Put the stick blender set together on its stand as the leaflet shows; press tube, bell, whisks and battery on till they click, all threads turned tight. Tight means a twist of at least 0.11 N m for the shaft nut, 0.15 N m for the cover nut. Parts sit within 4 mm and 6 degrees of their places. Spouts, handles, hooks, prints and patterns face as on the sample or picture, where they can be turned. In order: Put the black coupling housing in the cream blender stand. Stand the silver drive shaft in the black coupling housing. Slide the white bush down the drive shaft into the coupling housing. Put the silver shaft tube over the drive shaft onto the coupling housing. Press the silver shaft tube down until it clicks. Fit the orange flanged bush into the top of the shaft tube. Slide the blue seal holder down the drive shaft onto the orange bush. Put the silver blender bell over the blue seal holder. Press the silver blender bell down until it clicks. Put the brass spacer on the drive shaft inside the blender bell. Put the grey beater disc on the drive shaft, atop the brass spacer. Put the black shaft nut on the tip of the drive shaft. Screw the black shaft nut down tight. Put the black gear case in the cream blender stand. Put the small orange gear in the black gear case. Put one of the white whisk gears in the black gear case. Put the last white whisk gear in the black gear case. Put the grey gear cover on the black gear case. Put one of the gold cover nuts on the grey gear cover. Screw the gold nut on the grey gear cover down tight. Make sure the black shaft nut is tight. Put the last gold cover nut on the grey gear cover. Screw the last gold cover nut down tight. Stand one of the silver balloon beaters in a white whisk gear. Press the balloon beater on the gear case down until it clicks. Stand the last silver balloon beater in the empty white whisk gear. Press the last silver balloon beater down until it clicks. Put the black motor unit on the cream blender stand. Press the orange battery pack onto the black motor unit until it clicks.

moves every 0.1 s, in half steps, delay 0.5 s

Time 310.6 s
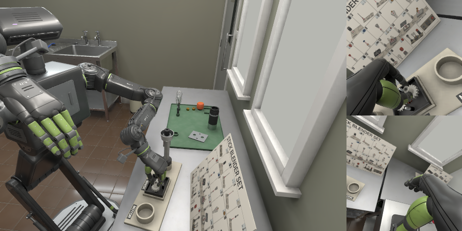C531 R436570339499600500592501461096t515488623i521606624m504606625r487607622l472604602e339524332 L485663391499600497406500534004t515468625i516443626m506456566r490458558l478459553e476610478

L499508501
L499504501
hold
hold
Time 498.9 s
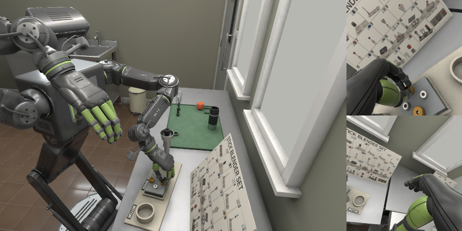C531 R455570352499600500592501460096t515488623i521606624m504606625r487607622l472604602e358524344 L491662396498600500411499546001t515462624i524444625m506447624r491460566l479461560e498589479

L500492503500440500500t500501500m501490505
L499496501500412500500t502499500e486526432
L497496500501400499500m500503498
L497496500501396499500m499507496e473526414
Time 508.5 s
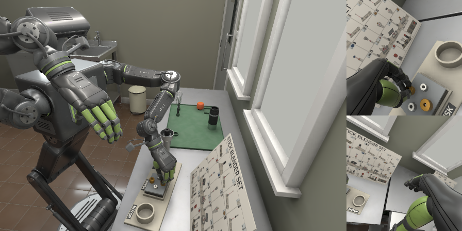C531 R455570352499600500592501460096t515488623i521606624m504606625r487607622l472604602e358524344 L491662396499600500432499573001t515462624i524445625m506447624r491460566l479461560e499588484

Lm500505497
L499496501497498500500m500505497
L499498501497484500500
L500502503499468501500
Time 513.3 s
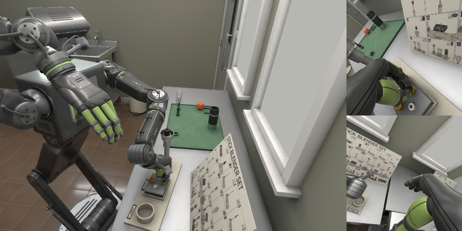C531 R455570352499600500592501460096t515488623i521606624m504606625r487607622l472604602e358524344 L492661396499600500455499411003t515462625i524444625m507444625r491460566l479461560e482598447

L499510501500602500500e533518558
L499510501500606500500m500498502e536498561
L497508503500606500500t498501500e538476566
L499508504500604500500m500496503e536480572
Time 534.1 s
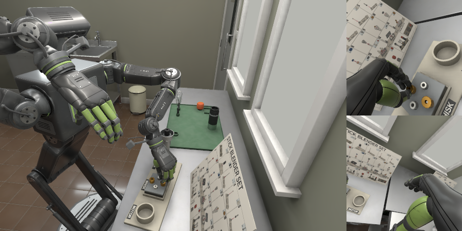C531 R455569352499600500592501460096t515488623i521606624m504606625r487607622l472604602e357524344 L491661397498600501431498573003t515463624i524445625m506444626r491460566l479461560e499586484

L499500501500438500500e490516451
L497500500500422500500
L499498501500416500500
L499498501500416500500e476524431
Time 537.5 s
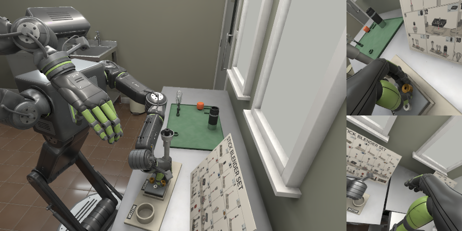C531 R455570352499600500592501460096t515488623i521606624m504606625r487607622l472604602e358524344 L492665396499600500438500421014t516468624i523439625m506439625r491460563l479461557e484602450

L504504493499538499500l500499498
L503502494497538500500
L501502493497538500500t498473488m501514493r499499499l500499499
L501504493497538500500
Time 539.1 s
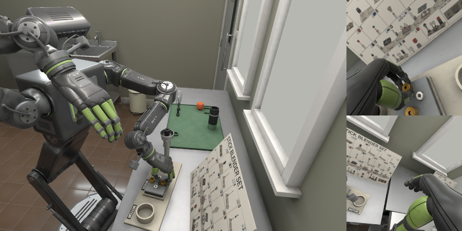C531 R455569353499600500592501460096t515488623i521606624m504606625r487607622l472604602e358524344 L491666396500600501402499518009t521465623i524438625m504444624r490457556l478458551e495596470

L489500489497542503500
L489500489499542501500e506486523
L486500489499540501500m501506496e504488518
L486500489497526503500e503490511
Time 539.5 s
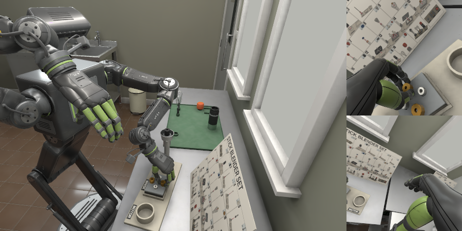C531 R455569353499600500592501460096t515488623i521606624m504606625r487607622l472604602e358524344 L492666396500600501410499544009t522465623i523438625m504445623r490457556l478458551e497594476

Li498518493m501504498e501496504
hold
L484500487499506501500
L486500489t489480492i498514495m500503498
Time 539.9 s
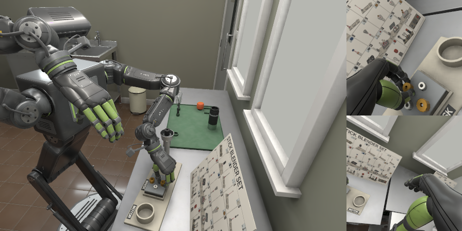C531 R455569353499600500592501460096t515488623i521606624m504606625r487607622l472604602e358524344 L492666397500600501425499566008t525465623i523437625m505447623r490457556l478458551e498592482

L490496493t495493498i499505499m500501499
L494492497t500501500i500499500m500499500
Lt499503500i500497500m500496500
Lt499505500i500496499m500494500
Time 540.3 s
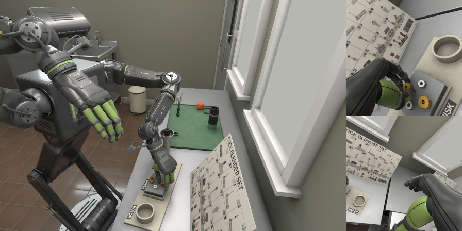C531 R455569353499600500592501460096t515488623i521606624m504606625r487607622l472604602e357524344 L492666397500600500429499571008t525465623i524437625m505447623r490457556l478458551e498591483

Lt493507501i499495500m500486502r500502503l500501501
Lt490507502m501483504r500502506l501502505
L497498497t490505501i499500500m502483504r500501505l500501504
L500498500t494502501i500502500m502494502r500500503l500501503
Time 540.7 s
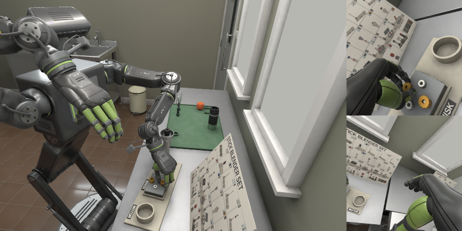C531 R455570352499600500592501460096t515488623i521606624m504606625r487607622l472604602e357524344 L492665396499600500430499572009t527466623i524435626m504448622r490457556l478458551e499590483

L500492503t498500500m501501500r500500502l501502503
L501484504m500504500r500500502l501502503
L501480504r500500502
L497480503r500500502
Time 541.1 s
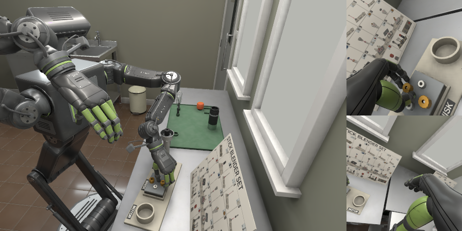C531 R455569352499600500592501460096t515488623i521606624m504606625r487607622l472604602e357524344 L491665396499600500431499573027t519473624i523430626m505433625r490459560l479460554e499590483

L497486503r500500502l500499501
Lr500500502
Ll500499501
L499498501l500500501
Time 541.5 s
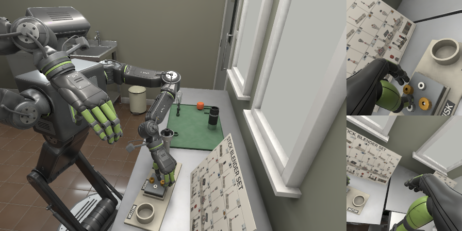C531 R455570352499600500592501460096t515488623i521606624m504606625r487607622l472604602e357524344 L491663396499600500431499572027t515474624i524432625m506432625r490459563l479462557e499589484

hold
L499498501500488500500
L499498501499474501500
L499498501499452501500
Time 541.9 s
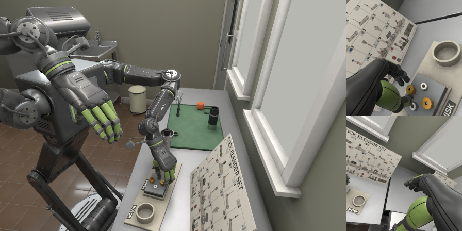C531 R455570352499600500592501460096t515488623i521606624m504606625r487607622l472604602e357524344 L491661396499600500431499572026t515474624i524432625m506433625r490459565l479461559e499588484

L499498501500432500500e489516446
L497498500501424499500
L499498501501422499500
L499498501500422500500e477522438
L499498501500426500500
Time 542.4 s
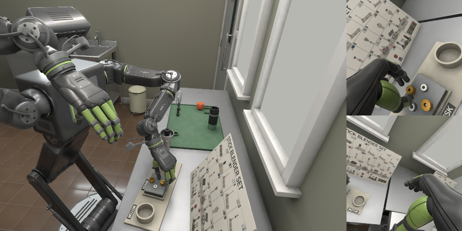C531 R455570352499600500592501460096t515488623i521606624m504606625r487607622l472604602e357524344 L491661396498600500422499562026t515474624i524432625m506433625r490459566l479461559e498590481

L499498504500444500500
L499500504500464500500
L500506503500482500500
L499512501
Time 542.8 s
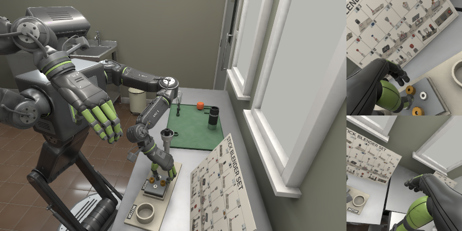C531 R455570352499600500592501460096t515488623i521606624m504606625r487607622l472604602e357524344 L491661396498600500400498509026t515474624i524432625m506433625r490459566l479461559e494595467

L499516501
L499516501
hold
hold
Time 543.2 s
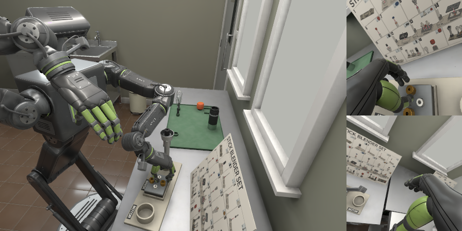C531 R455570352499600500592501460096t515488623i521606624m504606625r487607622l472604602e358524344 L491661396499600499404498473026t515474624i524432625m506433625r490459566l479461559e491599461

Lt500496500i500505500m500505500
hold
L500498503t500496500i500505500m500505500
Lt500496500i500505500m500505500
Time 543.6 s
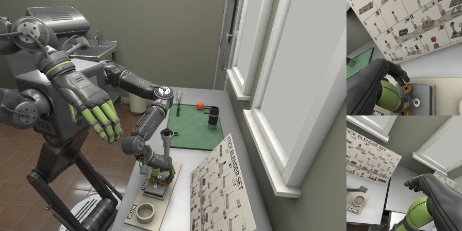C531 R455570352499600500592501460096t515488623i521606624m504606625r487607622l472604602e358524344 L491665396498600500404498472026t515473624i524432625m506433625r490459566l479461559e490601461

Lt500501500i500506500m501500500
Lt500495499i500503499m500503499
Lt501482494i498508497m500509496r500500498l500499498
Lt503471488i497513494m499514493r500500497l501500497
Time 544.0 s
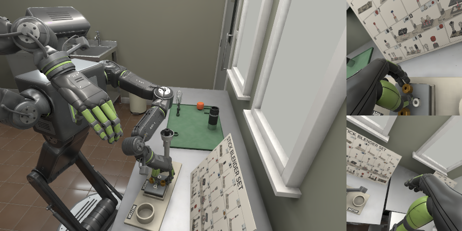C531 R455570352499600500592501460096t515488623i521606624m504606625r487607622l472604602e357524344 L491665396498600499404498472018t515470624i524437626m506437626r490459566l479461559e490600461

L499500501500502500500t502477492i498511496m499511495l501499497
L499502501500514500500t502476492i498512496m499512495r500500497l501499497e504490504
L500504500500528500500t502476491m500512495r500500497
L499504499500536500500t502473489i498514495m500513494l500500498
L499504499500538500500t503470487i498516494m500515493r500500497l500500498
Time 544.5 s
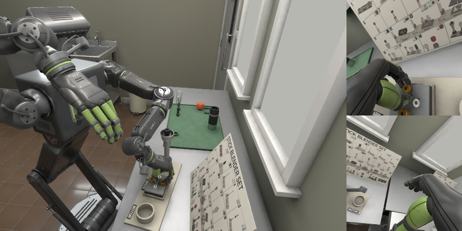C531 R455570352499600500592501460096t515488623i521606624m504606625r487607622l472604602e357524344 L491665396498600499404498472014t516468624i523439625m506439625r490459564l479461558e490600461

L499504496500538500500t502469486i497517493l500500498
L499504493500538500500m500515493r499499497l500499498
L497502492497538500500l500499498
L496502490497538500500t499470486e510484521
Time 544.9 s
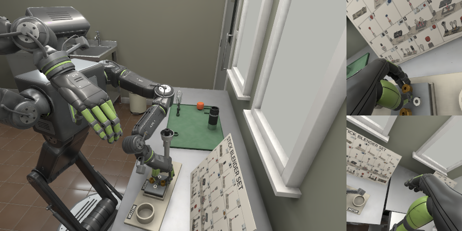C531 R455569352499600500592501460096t515488623i521606624m504606625r487607622l472604602e358524344 L491665396499600500401499489013t516468624i523439625m505440625r490459561l479460555e492598463

L494502492499538501500i498517493r500499499l500499499
L493502490499540501500
L493502490499540501500t494471487i498518493m501512494r500499499
L490502490497540503500
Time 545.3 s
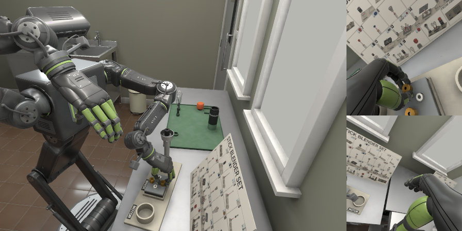C531 R455569352499600500592501460096t515488623i521606624m504606625r487607622l472604602e358524344 L491665396499600500401499516011t519466624i523439625m504442625r490459557l479459552e494596469

L490502490497540503500t491471487m501510495r500499499
L489500489499540501500t489472487i498519493e506490523
L487500490499540501500e504488518
L487500490497538503500t485472487i498520492m502507496e504488518
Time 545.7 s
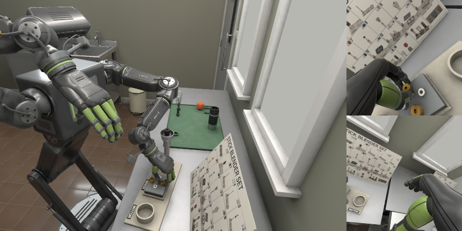C531 R455569353499600500592501460096t515488623i521606624m504606625r487607622l472604602e358524344 L492665396500600501409499541009t523465623i523439625m504444624r490458556l478458551e496593474

L486500489496526501500
Lt482473487
hold
hold
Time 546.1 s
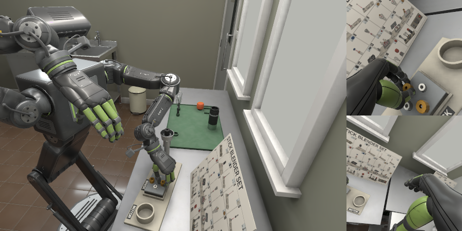C531 R455569353499600500592501460096t515488623i521606624m504606625r487607622l472604602e358524344 L492665396499600501423499564007t526464623i523438626m504446623r490457556l478458551e498591480

L489498492t488479491i498515494m501504497
L493494496500506503500t494493498i499505498m500501499
L494494497t500501500i500499500m500499500
Lt499504500i500497500m500497500
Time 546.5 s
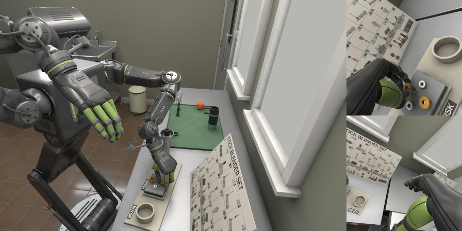C531 R455569353499600500592501460096t515488623i521606624m504606625r487607622l472604602e358524344 L492665397500600500429500571006t528463623i524438626m505447623r490457556l478458551e498590482

Lt498505500i500496500m500494500
L493498499t492509502i500495500m501486502r500502504l501502502
Lt488509502m501483503r500501504l501503503
Lt490505501i500500499m501484503r500502507l500501504
Lt493501500m501495501l500501503
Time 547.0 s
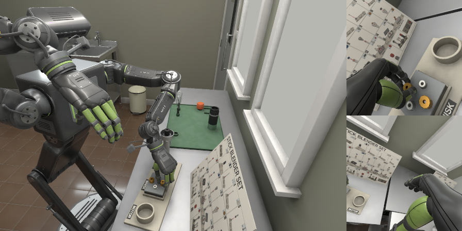C531 R455570352499600500592501460096t515488623i521606624m504606625r487607622l472604602e357524344 L492665396499600501431499572008t530464622i524436626m504447623r490457556l478458551e499589483

Li500501500m501502500r500500504
L500492503r500500502l500500502
L500484503r500500502l500500502
L500478503
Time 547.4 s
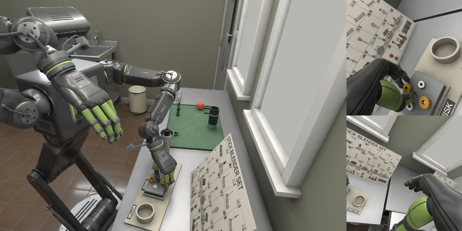C531 R455570352499600500592501460096t515488623i521606624m504606625r487607622l472604602e357524344 L491665396498600500431499573027t520474624i524431626m505433625r490459559l479461553e499589483

L500478503r500500502l500500502
hold
Ll501500502
hold
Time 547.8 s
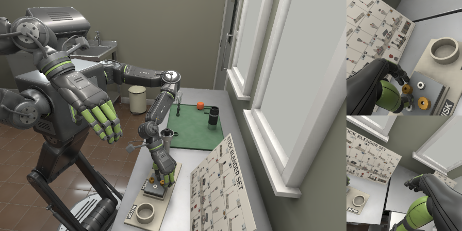C531 R455570352499600500592501460096t515488623i521606624m504606625r487607622l472604602e357524344 L491664396498600500431499573026t516474624i524432626m506432625r490459564l478461556e499588483

hold
L500476503
L499450504
L501422507e501448516
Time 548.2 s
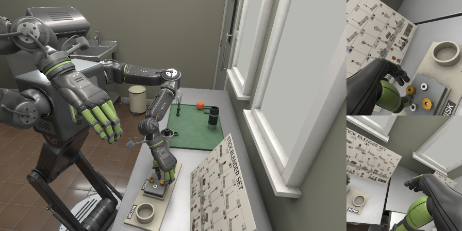C531 R455570352499600500592501460096t515488623i521606624m504606625r487607622l472604602e357524344 L491661396498600500431499573026t516474624i524432626m506432625r490459566l479461559e499587484

L501406513t499507501i500494500m500493501e499436518
L503396523t499515501i500486500m500485501e497434534
L504398533500502500500m500487500e494438545
L507402544
L510408555
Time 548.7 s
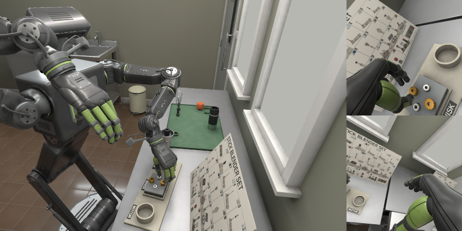C531 R455570352499600500592501460096t515488623i521606624m504606625r487607622l472604602e357524344 L491654396498600500431499573026t516474624i524432626m506432625r490459567l479461560e499581485

L512418568t500501499i500499500m500499500
L513428578500502500500
L513438586e475480596
L514448593e469490599
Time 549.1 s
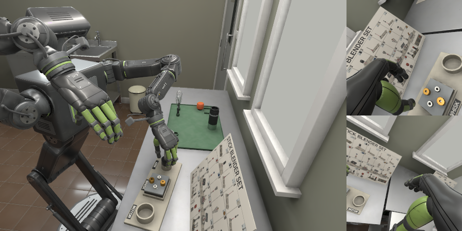C531 R455570352499600500592501460096t515488623i521606624m504606625r487607622l472604602e357524344 L493632402499600500432499573052t515487625i524420626m506419625r490459567l479461560e498567495

L514460596e465502601
L513468600501502501500e458512599
L514476605e451522601
L514482605
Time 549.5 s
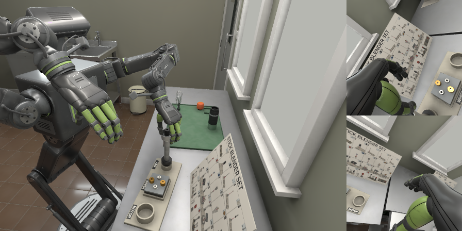C531 R455570352499600500592501460096t515488623i521606624m504606625r487607622l472604602e357524344 L496615417499600500433500574055t515488624i524418626m506418625r490459567l479461560e494561514

L513488603
L513492603500502500500
L513496606
L512500605
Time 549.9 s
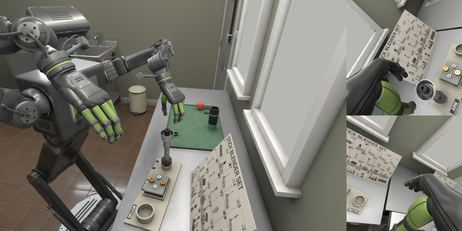C531 R455570352499600500592501460096t515488623i521606624m504606625r487607622l472604602e358524344 L499607438499600500433500575055t515488624i524418626m506418625r490459567l479461560e484564536

L512504605
L512508602
L510510603501502501500
L510512603
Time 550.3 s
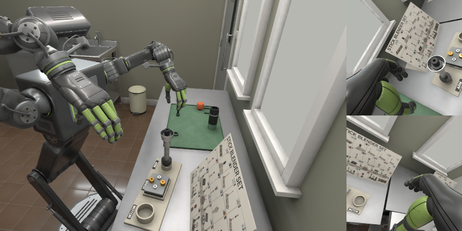C531 R455570352499600500592501460096t515488623i521606624m504606625r487607622l472604602e358524344 L503605461499600499434500575055t515488624i524418626m506418625r490459567l479461560e470573555

L512516602e434542524
L510518603501502499500
L509518599
L509522602
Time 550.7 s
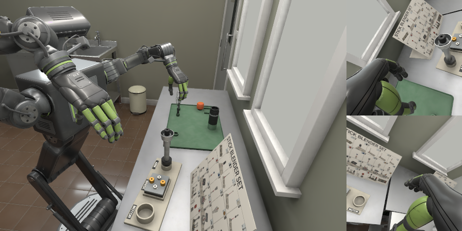C531 R455569352499600500592501460096t515488623i521606624m504606625r487607622l472604602e358524344 L506607484499600499434500575055t515488624i524418626m506418625r490459567l479461560e453583566

L509522599
L509524599e469524503
L507526598501502501500
L507528598
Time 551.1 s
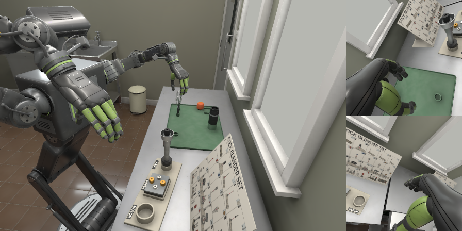C531 R455569352499600500592501460096t515488623i521606624m504606625r487607622l472604602e358524344 L508610506499600499435500576055t515488624i524418626m506418625r490459567l479461560e440591571

L507530598501502499500
L507532598
L506534596e497504500
L506536596e507506499
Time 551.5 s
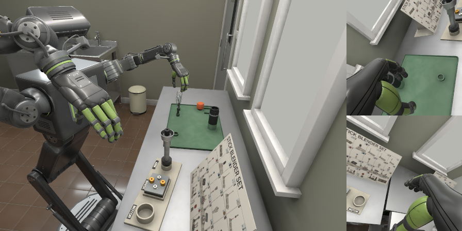C531 R455569352499600500592501460096t515488623i521606624m504606625r487607622l472604602e358524344 L511616529499600499435500576055t515488624i524418626m506418625r490459567l479461560e432596572

L506534588
L506534576503502500500
L504528555
L502522535
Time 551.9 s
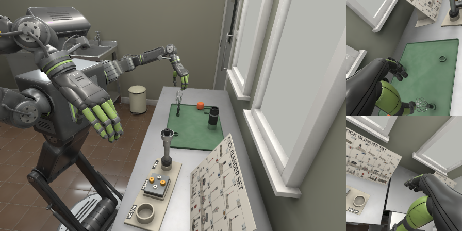C531 R455569353499600500592501460096t515488623i521606624m504606625r487607622l472604602e358524344 L512623551499600499436500577055t515488624i524418626m506418625r490459567l479461560e429597572

L499510516
L500500503
hold
L500498497500500500500
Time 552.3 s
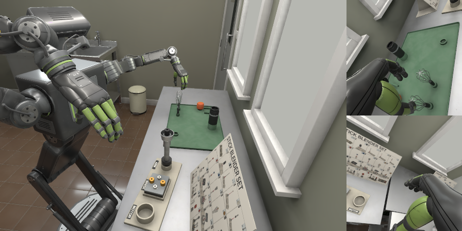C531 R455569353499600500592501460096t515488623i521606624m504606625r487607622l472604602e358524344 L514631570499600499437500578055t515488624i524418626m506418625r490459567l479461560e432596571

L500500497
L503510494
L503520492
L501528493
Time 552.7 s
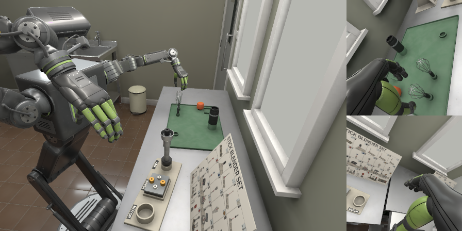C531 R455569352499600500592501460096t515488623i521606624m504606625r487607622l472604602e358524344 L514633573499600500437500578055t515488624i524418626m506418625r490459567l479461560e432596571

L501528496
L499526499
L499524499
L499520499
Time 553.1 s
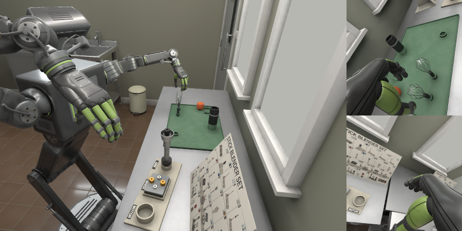C531 R455569353499600500592501460096t515488623i521606624m504606625r487607622l472604602e358524344 L515636572499600500437500578055t515488624i524418626m506418625r490459567l479461560e432596571

L499514499
L500506497
hold
hold
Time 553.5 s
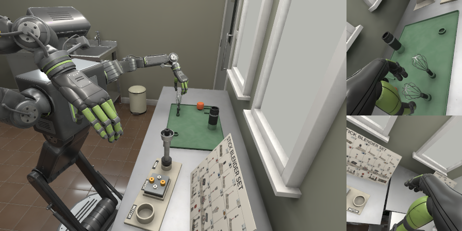C531 R455569353499600500592501460096t515488623i521606624m504606625r487607622l472604602e358524344 L515642572499600499437500578055t515488624i524418626m506418625r490459567l479461560e432597571

L499498499t500493500i500506500m500506500
Lt500487500i500512500m500512500
Li500512500m500512500
Lt500490500i500511500m500511500
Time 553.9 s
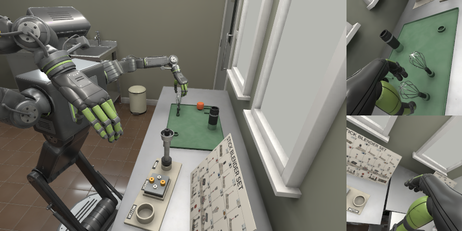C531 R455569353499600500592501460096t515488623i521606624m504606625r487607622l472604602e358524344 L515644572499600499437500578055t515488624i524418626m506418625r490459567l479461560e432597571

Lt501500500m500502500
Lt501498499i500502499m500501499r500500499
Lt501492498i499502498m500502498r500500497l500500498
Lt501489498i499502499m500503499
Li499504499r500500497l501500497
